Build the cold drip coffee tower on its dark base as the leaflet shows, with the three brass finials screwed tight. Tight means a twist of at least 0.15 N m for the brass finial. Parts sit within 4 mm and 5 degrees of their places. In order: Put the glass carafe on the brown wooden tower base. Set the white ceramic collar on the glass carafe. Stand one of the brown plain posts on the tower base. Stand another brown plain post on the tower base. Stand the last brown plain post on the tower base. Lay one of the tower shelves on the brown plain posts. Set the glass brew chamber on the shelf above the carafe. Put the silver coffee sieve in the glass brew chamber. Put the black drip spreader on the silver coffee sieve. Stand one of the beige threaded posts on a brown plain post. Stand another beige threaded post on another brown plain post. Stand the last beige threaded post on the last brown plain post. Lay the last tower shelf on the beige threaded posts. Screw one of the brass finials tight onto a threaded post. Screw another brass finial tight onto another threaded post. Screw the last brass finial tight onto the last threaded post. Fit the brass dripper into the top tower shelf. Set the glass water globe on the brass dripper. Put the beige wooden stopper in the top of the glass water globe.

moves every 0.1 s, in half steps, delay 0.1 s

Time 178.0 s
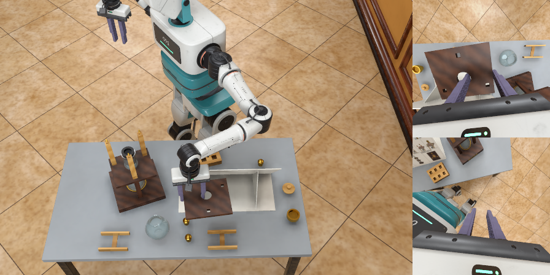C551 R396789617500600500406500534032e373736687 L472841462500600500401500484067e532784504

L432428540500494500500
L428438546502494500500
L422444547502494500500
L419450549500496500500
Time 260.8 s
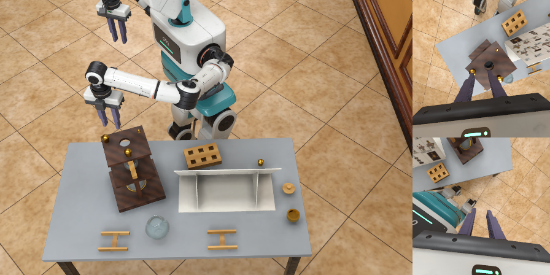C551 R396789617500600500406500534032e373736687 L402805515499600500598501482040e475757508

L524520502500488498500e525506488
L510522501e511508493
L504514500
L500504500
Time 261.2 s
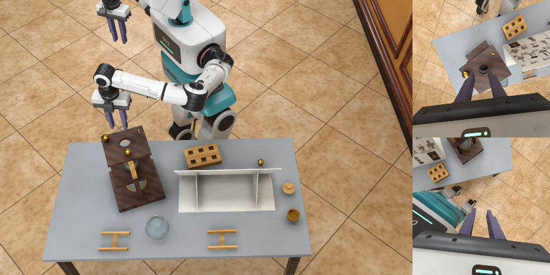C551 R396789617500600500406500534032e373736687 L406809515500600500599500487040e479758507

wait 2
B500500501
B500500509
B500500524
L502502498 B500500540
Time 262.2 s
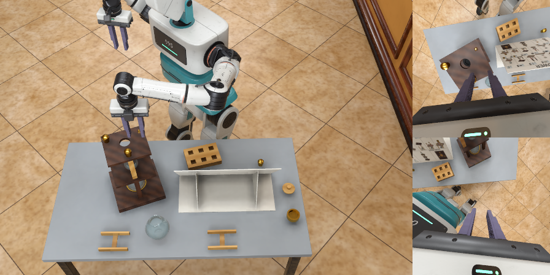C551 R401789602500600500401500515032e364735663 L429809504500600501600500507040e506759510

B500500557
B500500547
B500500534
R498500502 L498500502 B500500517
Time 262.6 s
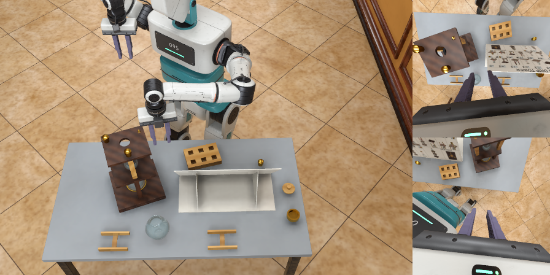C551 R407789590500600500400500499032e361735646 L451809498500600501597500523040e523759516

hold
L496498502
hold
hold
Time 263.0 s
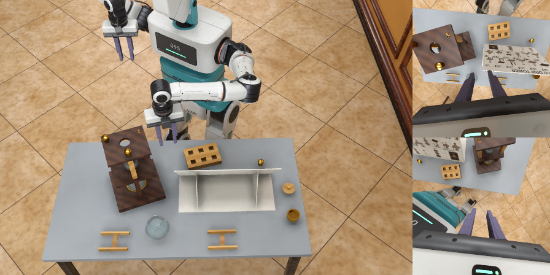C551 R407789589500600500400500497032e360736646 L453809498500600501597500525040e524759516

L502498500500500500508
L502482500500498500500
L506464501500494500500
L518458502500488500500
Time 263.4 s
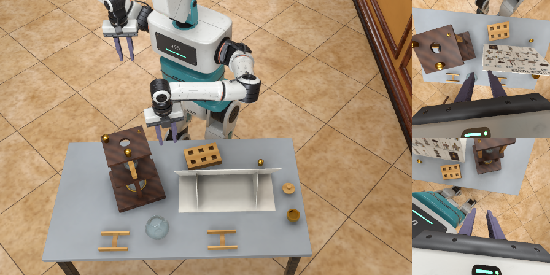C551 R407789589500600500400500497032e360736646 L453808498500600501597500525040e524758516

L534466503500484500500
L552486505500482500500
L564508504500480500500
L576530505500474500500
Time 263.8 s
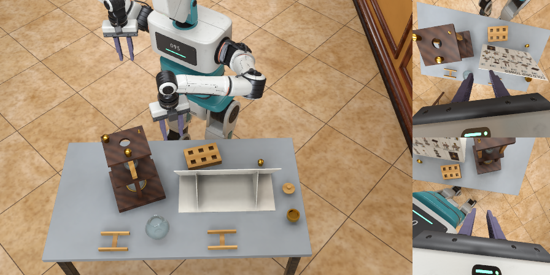C551 R407789589500600500400500497032e360736646 L462801498499600500592500538048e533757518

L584548507500470498500
L586558508502470498500
L582562507502470500500
L580566509500470500500e580538527
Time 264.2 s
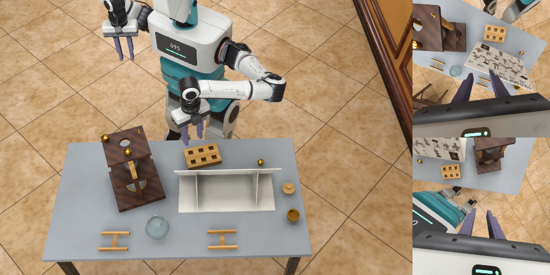C551 R407789589500600500400500497032e360736646 L478810500500600500583500555048e548763520

L577568513500470498500
L577566517502470498500
L574566521502468500500
L574568527500468500500
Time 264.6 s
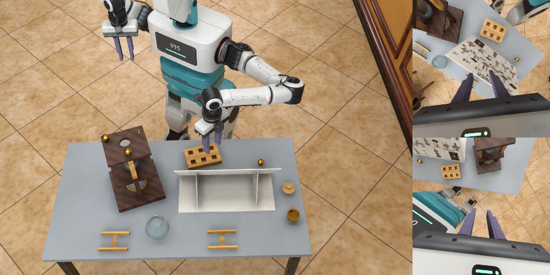C551 R407789589500600500400500497032e360736646 L498827503499600500565500576048e570776530

L572568530500470498500
L569568534500470498500
L567568538500470500500
L565566542500470500500
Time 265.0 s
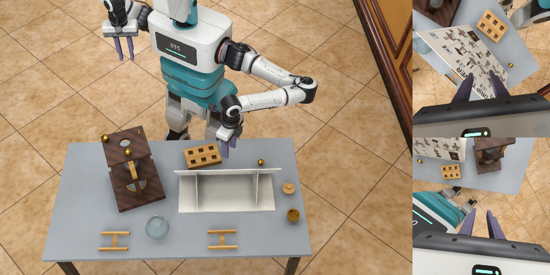C551 R407789589500600500400500497032e360736646 L512841509500600500548500588048e580784539

L562566546502468498500e547544578
L560566549502468498500
L558566553500470500500
L557566555500470500500
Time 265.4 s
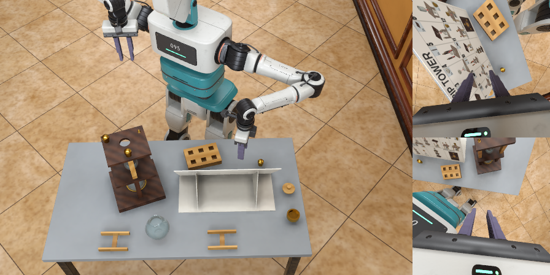C551 R407789589500600500400500497032e360736646 L527858521499600500522500597048e593795563

L555566555500470500500
L552570553500470498500e516516594
L550574553500468498500e508512589
L546578548500468500500e503506581
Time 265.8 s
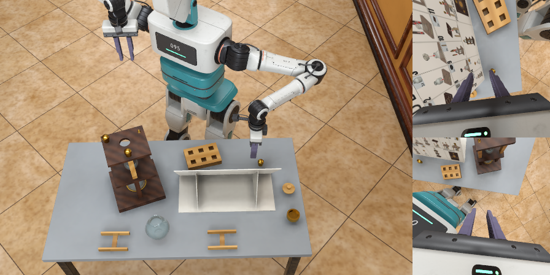C551 R407789589500600500400500497032e360736646 L538871532500600500502500600048e596798580

L542580544500470500500e500500566
L533578533500474500500e501484530
L524572524500478500500e503474494
L513556513500484500500e502476472
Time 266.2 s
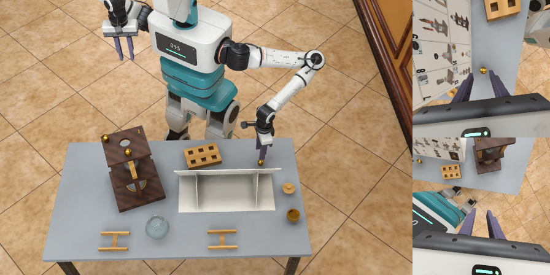C551 R407789589500600500400500497032e360736646 L548891542500600500477500597048e597796592

L506536505e501482468
L502516502500498500500e502488482
L500504500
hold
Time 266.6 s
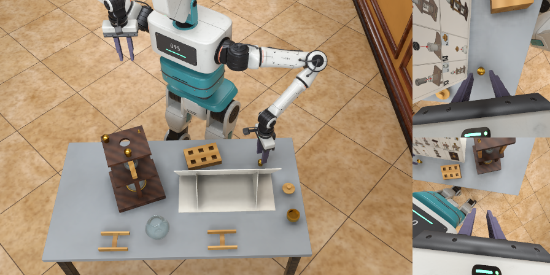C551 R407789589500600500400500497032e360736646 L549898543500600500471500596048e597793587

hold
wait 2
L500512500e500490480
L498526500e500484460
L500538498e496490449
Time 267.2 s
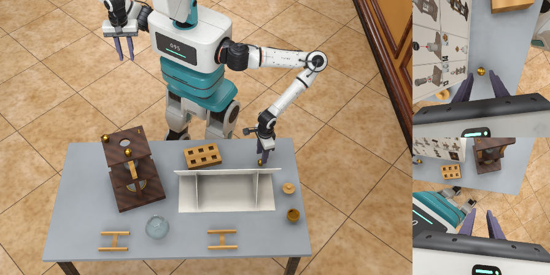C551 R407789589500600500400500497032e360735646 L549900543500600500472500596048e597792583

L500544498e495492445
L500536500e492492449
L500524502e493496465
L500512500e496496480
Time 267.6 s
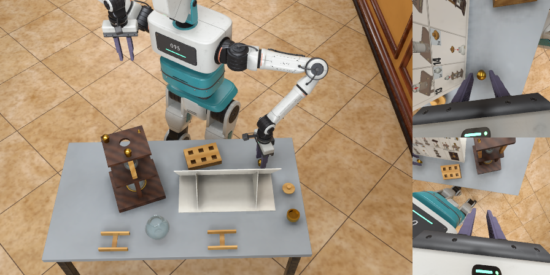C551 R407789589500600500400500497032e360736646 L549908543500600500472500596048e596790572

L500504500e497492486
Le499496494
hold
hold
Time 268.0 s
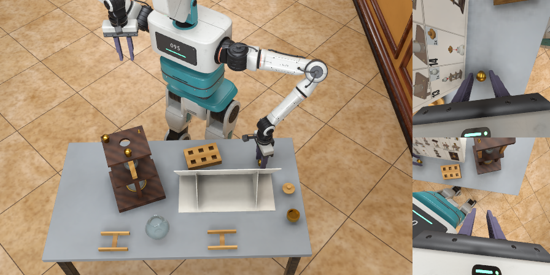C551 R407789589500600500400500497032e360735646 L549910543500600500472500596048e595790570

L500500500500500500460
L500500500500500500460
L500500500500500500460
hold
L500500500500500500469
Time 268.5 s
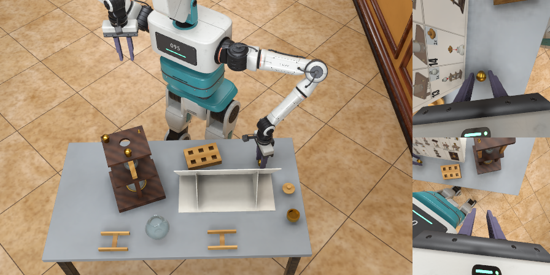C551 R407789589500600500400500497032e360735646 L549910543500600500472500596027e595790570

hold
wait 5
L496480498500498500500e503488506
Re500500502 L490458495500494500500e503478510
Re500500504 L473440488500484498500e500474498
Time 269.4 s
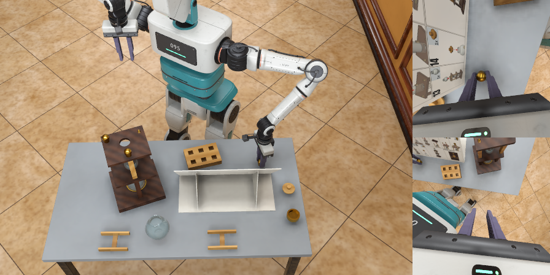C551 R407789589500600500400500497032e360735646 L548906543500600500470500595027e596787572

L454428478500474498500e495476484
L438426472500468500500e492492473
L429428468500466500500e489512463
L423430465500466500500
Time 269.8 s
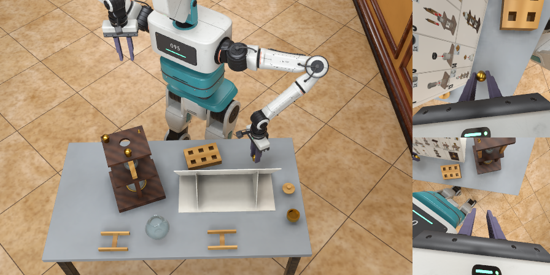C551 R407789589500600500400500497032e361735646 L537891538500600500451500587027e594786566

L421434465500466500500
L421436463500466500500
L419438463500466500500
L419438465500464500500
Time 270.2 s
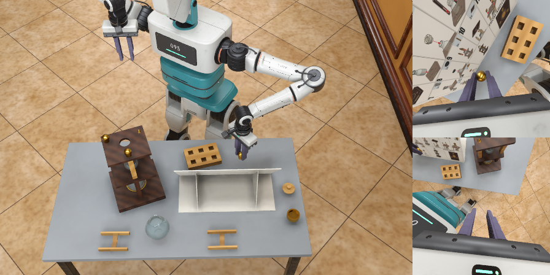C551 R407789589500600500400500497032e361735646 L520876530500600500430500572027e587788549

L417438467500464500500
L416438471500466502500
L416438475500466502500
L413438480500466500500e424474431
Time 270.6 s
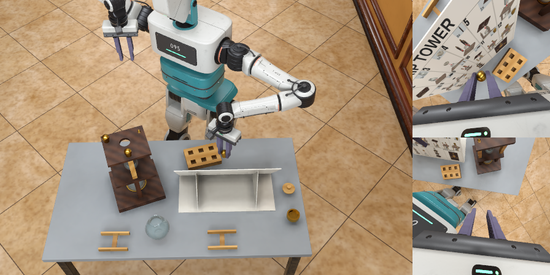C551 R407789589500600500400500497032e361735646 L504863523500600500415500553027e577787536

L413438484500466500500e417468437
L413438486500466500500e418468447
L413438490500464502500e419466457
L412436496500464502500e415460464
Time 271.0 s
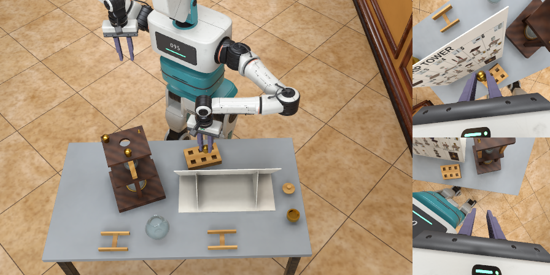C551 R407789589500600500400500497032e361736646 L482848519501600500403500525027e554779519

L412436500500466500500e412456470
L411438502500466500500e412458478
L413438506500466502500e413458488
L413438510500466502500e414460494
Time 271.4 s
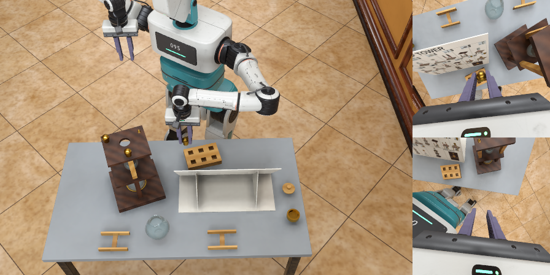C551 R407789589500600500400500497032e361735646 L462833519501600501400501498027e534769514

L412440514498466502500e411456502
L410442516498466500500
L408446516500466500500
L408456514500468502500
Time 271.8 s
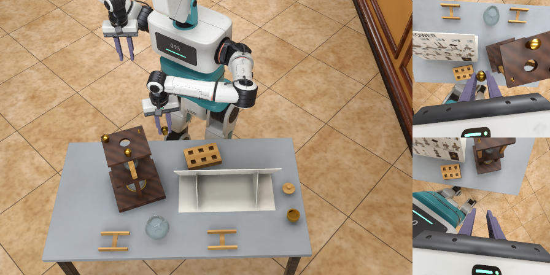C551 R407789589500600500400500497032e361735646 L442820522501600500404501472027e513760516

L412468514500470502500
L427488512500474502500
L445510509498480502500
L470526503498488502500
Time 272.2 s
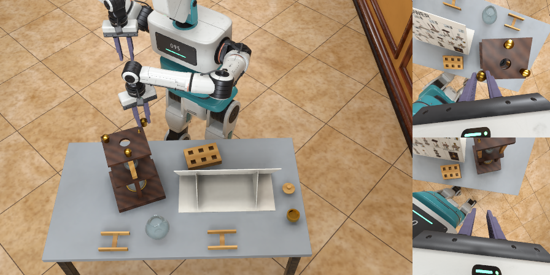C551 R407789589500600500400500497032e361735646 L426814525501600501412501453027e499757520

L486530501500494502500
L496518500
L500506500
hold
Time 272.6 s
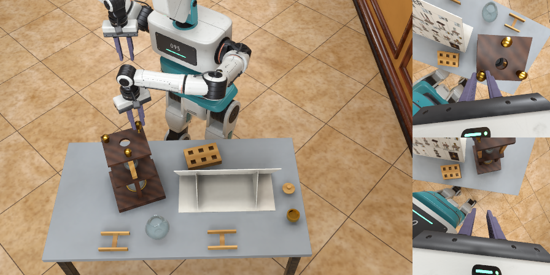C551 R407789589500600500400500497032e361735646 L421820526500600500415500448027e496759520

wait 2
L500502500
L498504500
L498506502
L500506502
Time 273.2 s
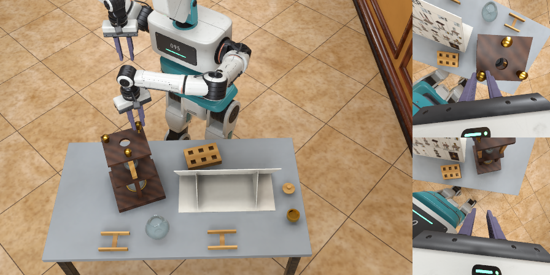C551 R407789589500600500400500497032e360735646 L421820526500600500415500448027e496760520

L500506500
L500506500
L500508500
L500508500
